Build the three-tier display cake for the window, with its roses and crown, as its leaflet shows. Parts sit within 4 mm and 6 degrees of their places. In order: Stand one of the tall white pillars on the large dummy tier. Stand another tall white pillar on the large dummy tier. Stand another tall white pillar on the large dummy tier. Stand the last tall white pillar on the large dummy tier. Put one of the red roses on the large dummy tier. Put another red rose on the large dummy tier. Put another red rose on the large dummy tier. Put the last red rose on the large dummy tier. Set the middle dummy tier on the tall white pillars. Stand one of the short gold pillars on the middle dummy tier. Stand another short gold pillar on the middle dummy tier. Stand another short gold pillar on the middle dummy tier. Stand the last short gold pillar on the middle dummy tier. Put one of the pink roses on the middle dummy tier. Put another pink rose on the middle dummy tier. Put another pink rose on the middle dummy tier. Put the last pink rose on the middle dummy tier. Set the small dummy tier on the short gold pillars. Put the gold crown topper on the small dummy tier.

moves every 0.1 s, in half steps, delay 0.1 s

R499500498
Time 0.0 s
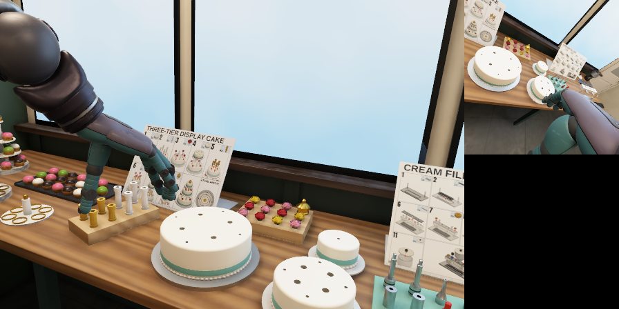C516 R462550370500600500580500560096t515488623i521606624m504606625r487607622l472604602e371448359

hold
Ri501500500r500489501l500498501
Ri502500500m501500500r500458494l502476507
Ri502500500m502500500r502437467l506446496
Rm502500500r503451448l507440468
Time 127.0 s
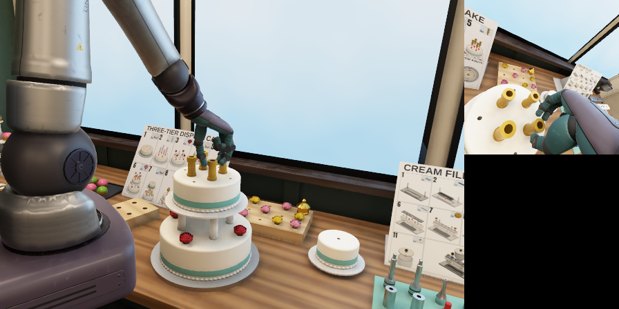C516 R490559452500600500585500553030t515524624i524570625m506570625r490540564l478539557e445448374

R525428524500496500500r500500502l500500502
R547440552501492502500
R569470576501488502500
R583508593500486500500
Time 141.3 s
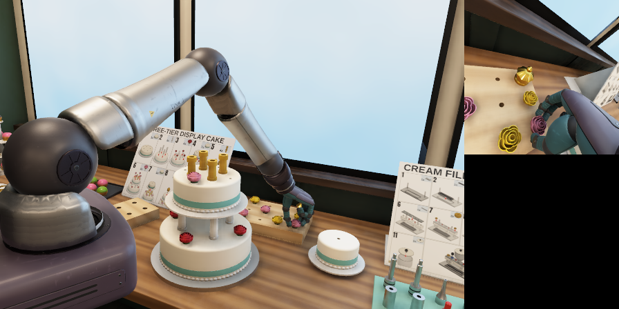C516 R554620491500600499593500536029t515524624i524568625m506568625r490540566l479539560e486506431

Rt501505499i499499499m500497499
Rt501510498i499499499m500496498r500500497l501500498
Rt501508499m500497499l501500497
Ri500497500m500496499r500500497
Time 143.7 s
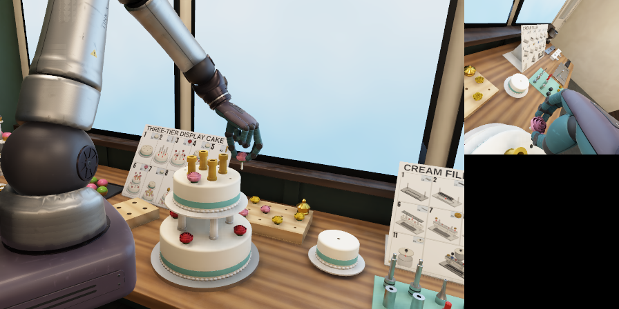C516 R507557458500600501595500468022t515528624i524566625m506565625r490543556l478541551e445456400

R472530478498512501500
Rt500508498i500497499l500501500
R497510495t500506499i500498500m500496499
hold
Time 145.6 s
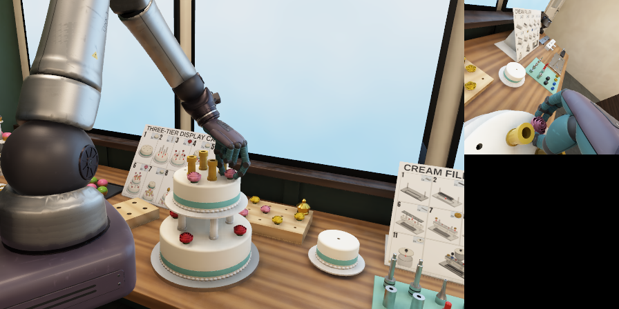C516 R502568455500600500592500461025t515526625i524567626m506566625r490543556l478542551e444458405

Rt500495500m500506500r500499502l501498502
Rt500497500m500504500r500498506l500499503
Rm500501500r500499504l500499504
R500494497l500499503
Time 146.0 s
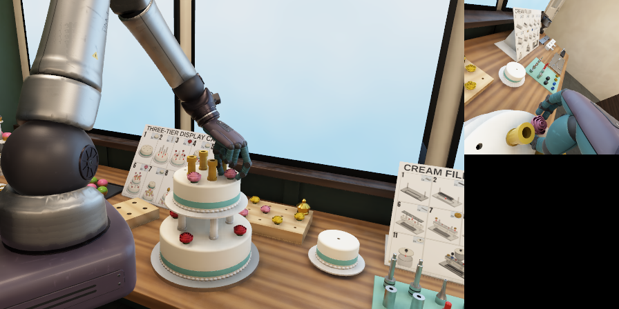C516 R502568455500600500592500461035t514522624i524572626m507572625r490542559l478541553e444458405

R500482497i499500500r500500502l501498504
R500462497t501498500i499502500m500503500
R502430503501496502500r500500502l501499503
R507406510503490505500m500502500r500500502
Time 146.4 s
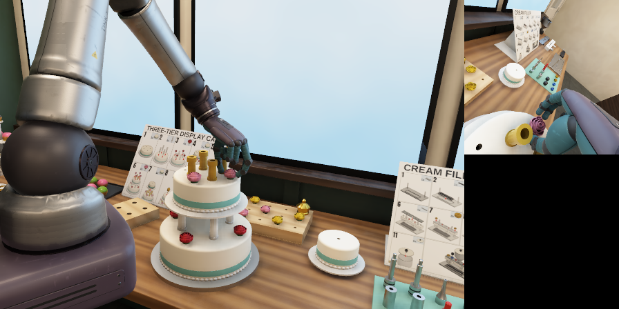C516 R502566455500600500592500461036t515521624i524573626m507572625r490541562l478539557e443457403

R513408522504478509500t500499500r500500502
R522430534505468514500r500500502l500501501
R527462545503462515500
R530486550503458515500r500499501
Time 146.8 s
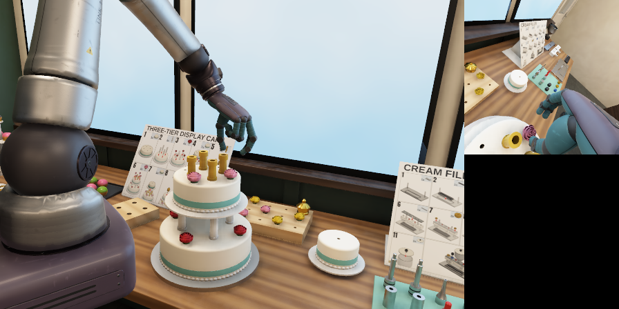C516 R504551459495600502596505471039t515520624i523574626m507574625r490541565l479539559e444453395

R531508554502456513500r500499501
R531520554502454513500
R531532554501454512500
R529538555503454510500
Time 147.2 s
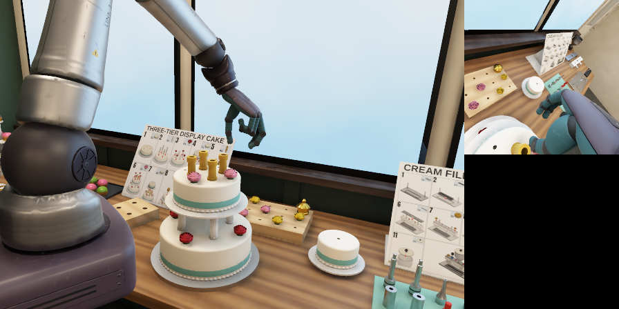C516 R509551468486599500599514496040t515520624i523574626m507574625r490540566l479539560e450455398

R529546555501452509500
R529550555500452507500
R529556555500452503500e564538538
R529560555501454502500
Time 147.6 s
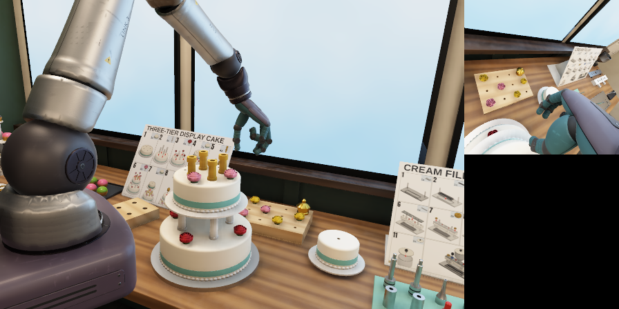C516 R514559478481598495595520524040t515520624i523574626m507574625r490540566l479539560e458460404

R529562555503454500500
R529564555502454499500
R528568556503452498500
R528570556504452495500
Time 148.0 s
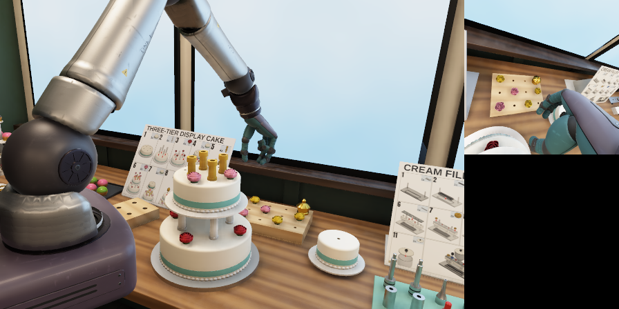C516 R519570488482598490585521549040t515520624i523574626m507574625r490540566l479539560e470467410

R527572555507454495500
R527574555508454494500
R526576553508454494500
R526578553510454493500
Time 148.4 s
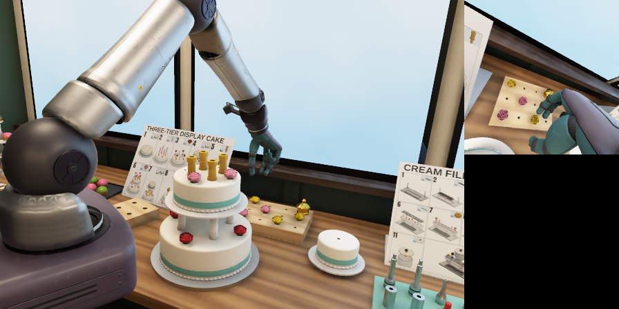C516 R524582498488598487568518571040t515520624i523574626m507574625r490540566l479539560e481478415

R526580550511456492500
R526582550514456492500
R525584549517456493500
R525584546517458493500
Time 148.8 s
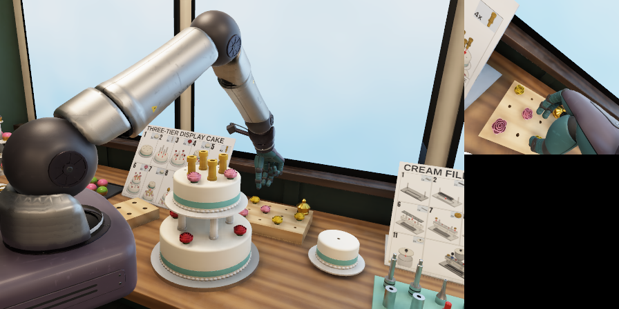C516 R529596507495599491547511588040t515520624i523574626m507574625r490540566l479539560e493493418

R522576538515466494500
R517562527512474496500
R509538516509484499500
hold
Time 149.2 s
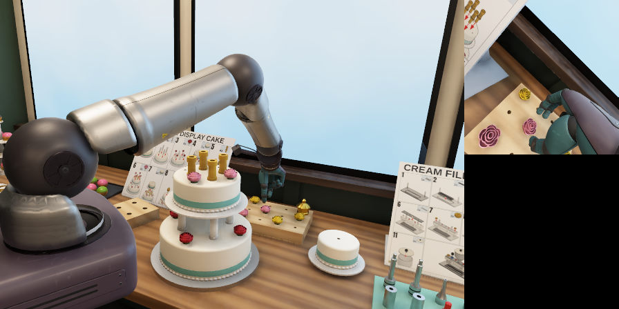C516 R533610515500600498526502596040t515520624i523574626m507574625r490540566l479539560e504511417

hold
hold
hold
R498516494
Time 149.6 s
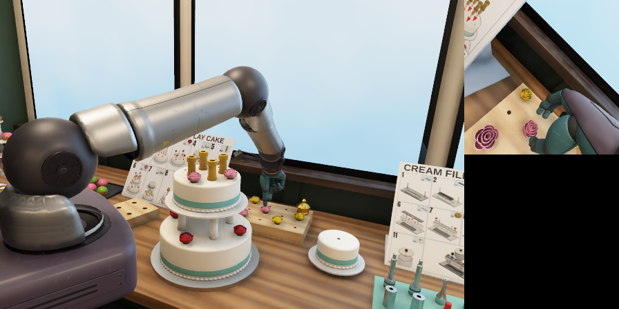C516 R534612516500600500523500597040t515520624i523574626m507574625r490540566l479539560e505514417

R498532494
R497542495
R498536497t500505500i500494500m500495500
R498524497
